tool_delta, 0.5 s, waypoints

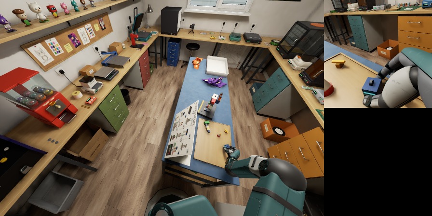R 516 863 284, -8 66 75, 100 0 10, 17, tips 15 24 125, 15 67 125, 6 44 73. Base. Head 77 52. Camera 1688, 0 79 62, 100 0 0

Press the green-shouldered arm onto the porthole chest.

R500500501500500500515t500490500i500511500m500500500 B500500500 E500500
